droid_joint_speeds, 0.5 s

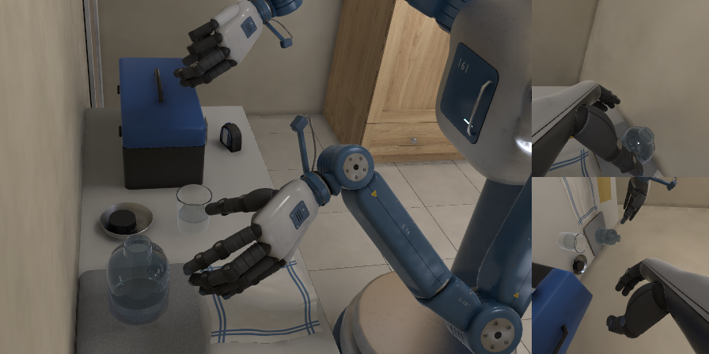R joints 112 51 -110 121 40 -41 3, 798 -150 315, 81 -22 -55, 25 97 -2, 62, tips 22 25 176, 33 108 178, 9 108 178, -14 57 94, -30 56 85. L joints 23 22 -13 121 -12 -84 106, 817 311 214, 82 -27 -50, -32 -95 0, 136, tips 21 16 175, 30 -149 177, 6 -149 178, -18 -149 173, -40 -147 146. Torso joints 331. Camera 950 1039 864, -24 -79 -57, -97 22 11

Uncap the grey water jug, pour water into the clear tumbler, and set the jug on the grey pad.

[0.00, 0.00, 0.00, 0.00, 0.00, 0.00, 0.00, 0.55, 0.000, 0.000, 0.000, 0.000, 0.000, 0.000, 0.000, 0.000, 0.000, 0.000, 0.000, 0.000, 0.000, 0.000, 0.000, 0.03, 0.00, 0.00, 0.03, 0.01, -0.08, -0.03, 0.00, 0.000, 0.000, 0.000, 0.000, 0.000, 0.000, 0.000, 0.000, 0.000, 0.000, 0.000, 0.000, 0.000, 0.000, 0.000, 0.000]
